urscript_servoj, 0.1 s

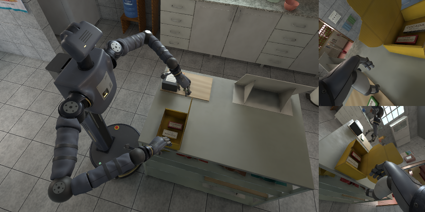R joints 75 71 -85 117 98 -30 -46, 504 -188 1034, 40 14 -90, 20 95 24, 39, tips 15 20 124, 21 74 125, 4 74 125, -13 75 121, -27 77 109. L joints 51 68 -59 116 57 -52 17, 526 267 986, 12 7 -99, -85 52 -7, 55, tips 15 -12 124, 24 -81 125, 6 -82 126, -10 -40 66, -21 -39 60. Torso joints 759. Base. Camera 586 -565 2002, -15 54 -83, 96 28 1
servoj([1.3036, 1.2362, -1.4874, 2.0485, 1.7096, -0.5322, -0.8059]) # right
rq_move(151) # right
set_thumb([0.015, 0.020, 0.124]) # right
set_index([0.021, 0.074, 0.125]) # right
set_middle([0.004, 0.074, 0.125]) # right
set_ring([-0.013, 0.075, 0.121]) # right
set_little([-0.027, 0.077, 0.109]) # right
servoj([0.8830, 1.1809, -1.0371, 2.0257, 0.9886, -0.9110, 0.3004]) # left
rq_move(110) # left
set_thumb([0.015, -0.012, 0.124]) # left
set_index([0.024, -0.081, 0.125]) # left
set_middle([0.006, -0.082, 0.126]) # left
set_ring([-0.010, -0.040, 0.066]) # left
set_little([-0.021, -0.039, 0.060]) # left
set_torso([0.759])
set_base([0.000, 0.000, 0.0000])

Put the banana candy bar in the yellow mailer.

servoj([1.3042, 1.2362, -1.4877, 2.0493, 1.7076, -0.5325, -0.8040]) # right
rq_move(150) # right
set_ring([-0.013, 0.074, 0.121]) # right
servoj([0.8494, 1.2324, -1.0011, 1.9885, 0.9431, -0.9465, 0.4975]) # left
set_thumb([0.015, -0.011, 0.124]) # left
set_index([0.024, -0.082, 0.125]) # left
set_base([0.000, 0.000, 0.0004])
